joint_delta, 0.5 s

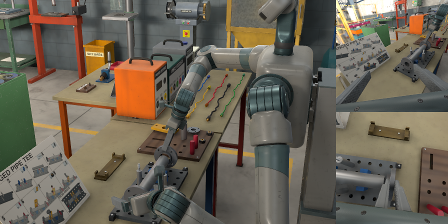R joints 79 40 -107 127 -132 78 95, 531 -169 116, 34 0 -94, -1 -100 0, 14. L joints -13 30 49 123 -84 88 -44, 429 424 261, 65 -65 -41, -71 -71 0, 128. Torso joints 845. Base. Camera -8 1430 986, 29 -88 -38, -95 -31 -1

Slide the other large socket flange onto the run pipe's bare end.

R499483496498494504517486 L499499500500500500499500 B500500500
